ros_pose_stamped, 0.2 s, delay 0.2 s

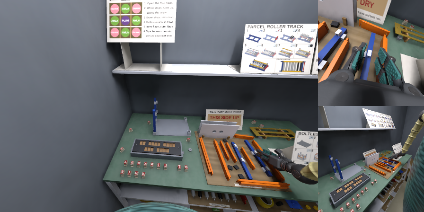R 634 -695 80, 82 3 -57, 3 -100 0, 35. Base. Camera 138 4 805, 81 8 -58, 10 -100 0
pose: {position: {x: 0.6343, y: -0.6947, z: 0.0798}, orientation: {x: -0.887, y: -0.015, z: -0.461, w: 0.008}}
gripper: {position: 0.0348}
base: {forward: 0.0000, left: 0.0000, turn_left: 0.000}

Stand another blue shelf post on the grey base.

pose: {position: {x: 0.6343, y: -0.6948, z: 0.0689}, orientation: {x: -0.887, y: -0.015, z: -0.461, w: 0.008}}
